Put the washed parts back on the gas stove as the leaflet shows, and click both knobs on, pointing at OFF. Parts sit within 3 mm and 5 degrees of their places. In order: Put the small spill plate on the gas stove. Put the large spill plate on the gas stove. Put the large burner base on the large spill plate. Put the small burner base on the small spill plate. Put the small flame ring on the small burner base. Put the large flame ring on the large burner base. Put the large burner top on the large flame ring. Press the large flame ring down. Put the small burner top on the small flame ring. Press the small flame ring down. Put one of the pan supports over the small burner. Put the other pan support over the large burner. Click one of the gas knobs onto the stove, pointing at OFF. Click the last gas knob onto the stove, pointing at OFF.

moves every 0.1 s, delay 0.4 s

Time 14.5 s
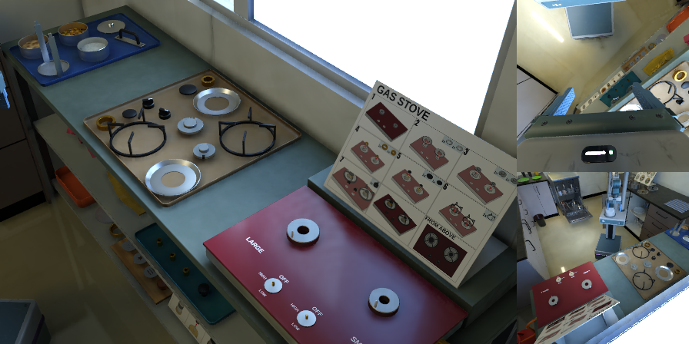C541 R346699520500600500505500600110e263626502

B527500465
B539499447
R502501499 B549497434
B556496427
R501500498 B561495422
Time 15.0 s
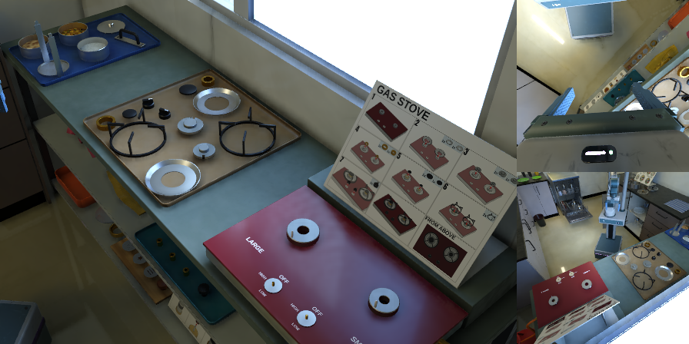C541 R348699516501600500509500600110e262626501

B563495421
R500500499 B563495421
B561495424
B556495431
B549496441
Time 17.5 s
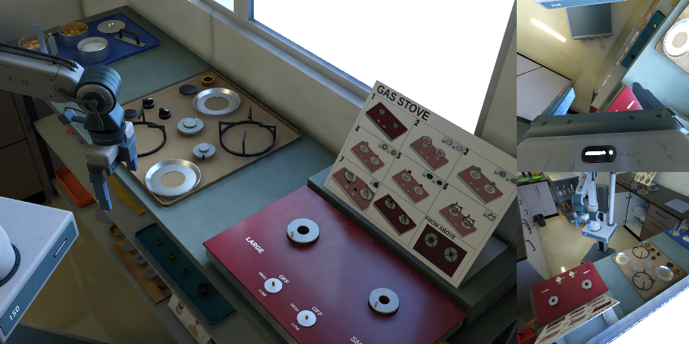C541 R430699469500600500524500597110e342626467

B537504591
B537504590
B536504587
B535504582
B533504578
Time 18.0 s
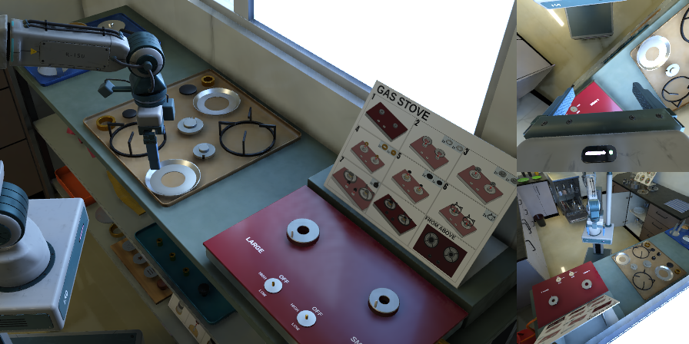C541 R445699499500600500492500600110e361626470

B531504572
B529503566
B526503558
B524503552
B521503546
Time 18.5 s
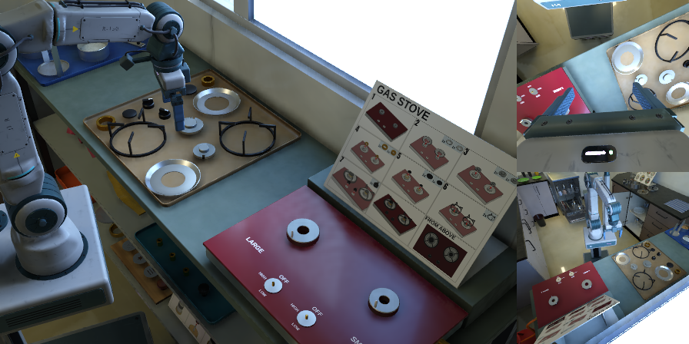C541 R448699532500600500462500593110e378626478

B518502538
R501500499 B514502530
B511502524
B507502518
B504502510
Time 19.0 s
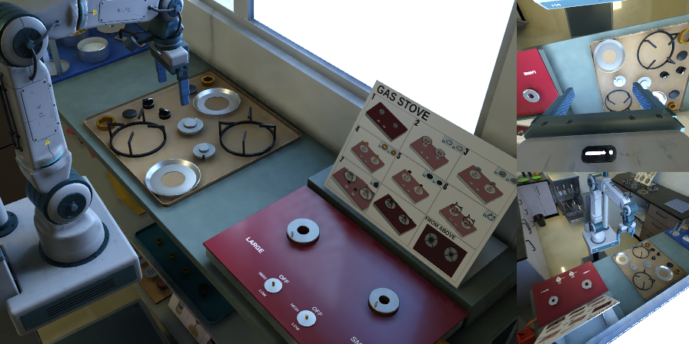C541 R446699554500600500444500583110e389626488

R500500499
hold
hold
hold
R499511503498504499491 B500500500
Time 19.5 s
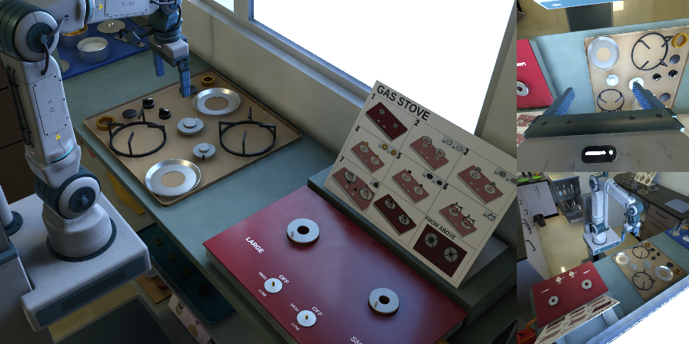C541 R444699560500600500439500579110e392626492

R498524506496508497474
R496538511494512496500
R495547513493515496482
R495552514493517496500
R495552514492517496483
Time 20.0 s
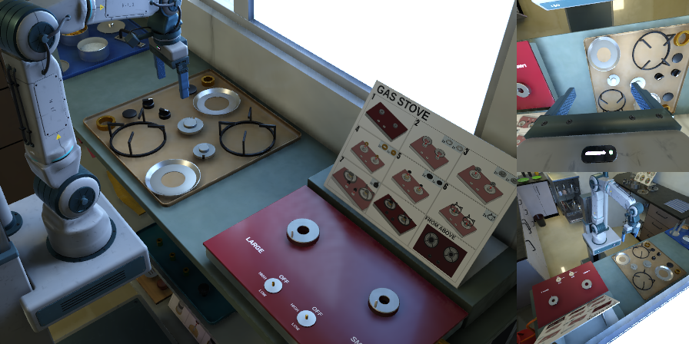C541 R444702561501600498442502581089e393626492

R495552514491518497500
R495552515491518497483
R495552514492517497500
R495552513492517498484
R495551513491517499500
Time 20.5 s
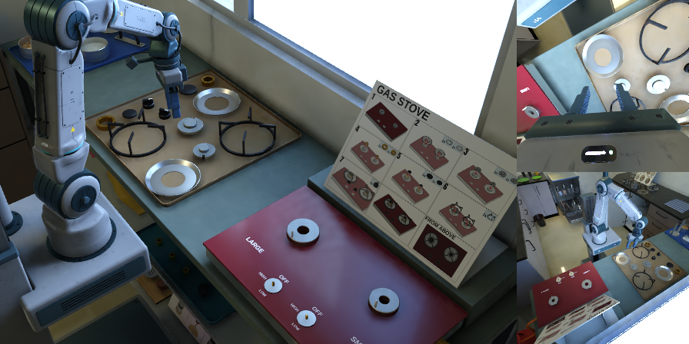C541 R442728568505598483468518593049e403628506

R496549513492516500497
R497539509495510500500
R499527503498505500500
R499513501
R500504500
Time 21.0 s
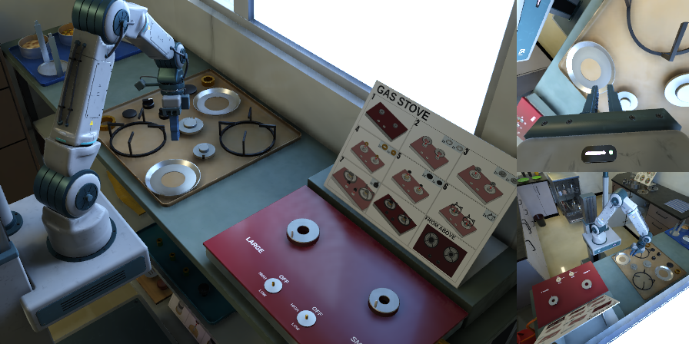C541 R439756576500594466499534594013e416640532

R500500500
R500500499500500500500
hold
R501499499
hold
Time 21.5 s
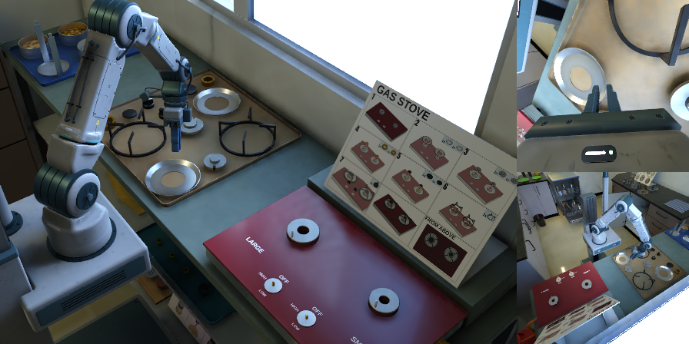C541 R439765577498593463506537593013e421647543

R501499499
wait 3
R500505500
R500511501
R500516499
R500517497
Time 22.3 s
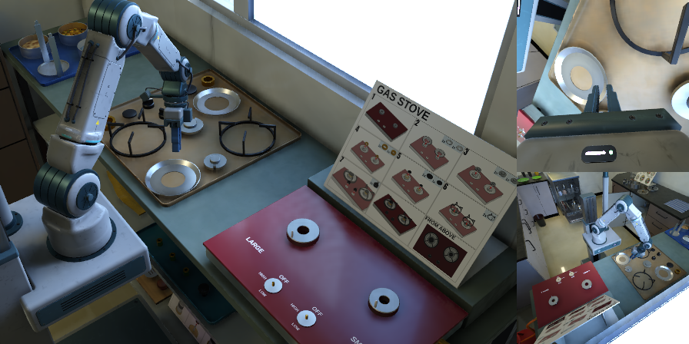C541 R439765577498593463506537593013e421647542

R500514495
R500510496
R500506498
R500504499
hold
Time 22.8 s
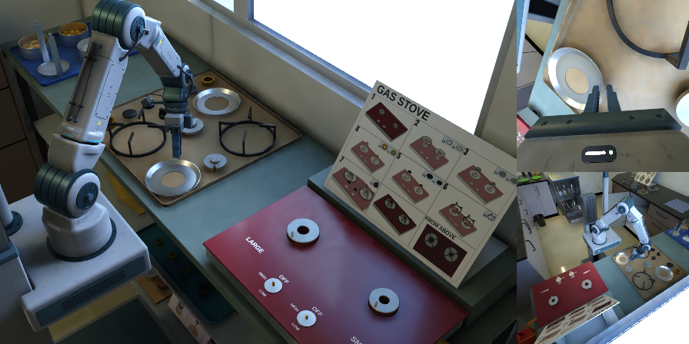C541 R439771576497593463506538592013e422650545

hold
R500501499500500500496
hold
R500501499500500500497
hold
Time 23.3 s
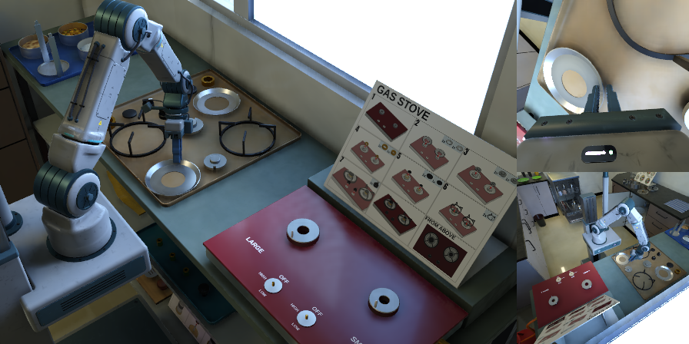C541 R439774575498593463506537593013e423651546

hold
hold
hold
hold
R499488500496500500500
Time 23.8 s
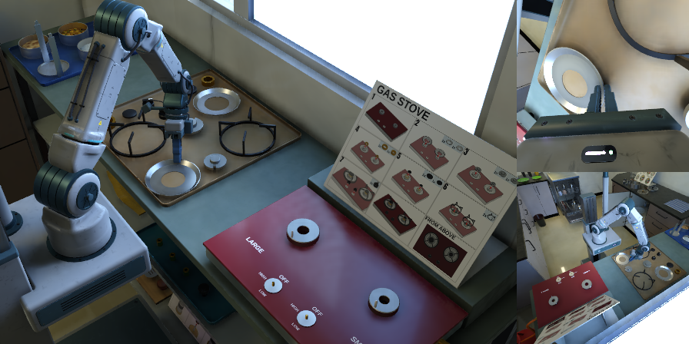C541 R439774575498593462506538592006e423651546

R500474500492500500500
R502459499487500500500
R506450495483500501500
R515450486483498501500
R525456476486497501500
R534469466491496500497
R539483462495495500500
